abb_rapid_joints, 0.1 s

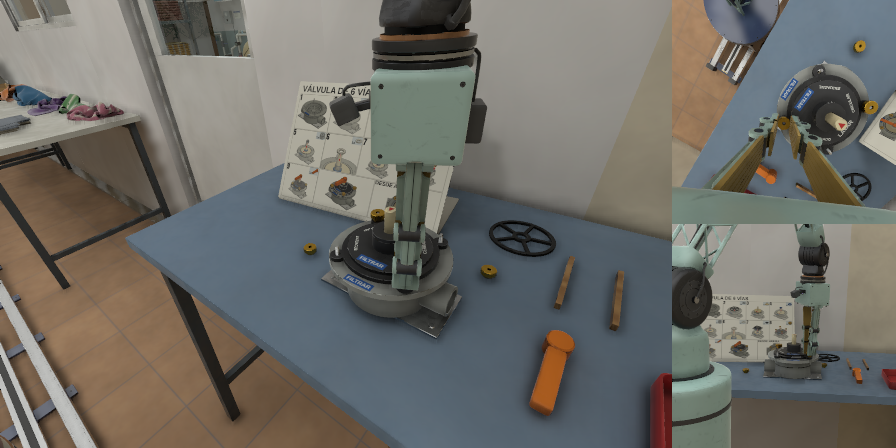R joints 32 35 120 0 25 -148, 582 -344 123, 0 0 -100, 90 45 0, 22. Torso joints 157. Base. Camera 276 -490 406, 64 55 -54, 62 -78 -6
MoveAbsJ [31.9,35.2,120.0,-0.4,24.8,-148.1], vmax, fine, tool0;
g_MoveTo 22.0;
Set_torso [156.6];
Set_base [0.0,0.0,0.0];

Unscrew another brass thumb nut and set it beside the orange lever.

MoveAbsJ [31.9,35.0,119.9,-0.3,25.0,-163.1], vmax, fine, tool0;
g_MoveTo 12.4;
Set_base [0.0,0.1,0.0];
